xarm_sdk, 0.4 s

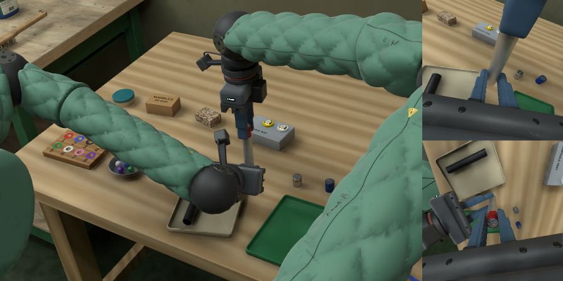R 750 110 188, -1 0 -100, 97 23 -1, 19. L 742 106 88, 83 24 -50, 27 -96 0, 19. Camera -45 -472 900, 61 52 -60, 58 -81 -11
right.set_servo_cartesian([749.7, 109.7, 188.2, -179.6, 0.0, 103.0])
right.set_gripper_position(150)
left.set_servo_cartesian([742.0, 106.0, 88.4, 179.6, -60.1, 16.3])
left.set_gripper_position(147)

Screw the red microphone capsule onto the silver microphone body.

right.set_servo_cartesian([749.8, 109.8, 188.3, -180.0, 0.2, 103.0])
right.set_gripper_position(312)
left.set_servo_cartesian([741.9, 106.1, 88.4, 179.6, -60.2, 16.5])
left.set_gripper_position(0)
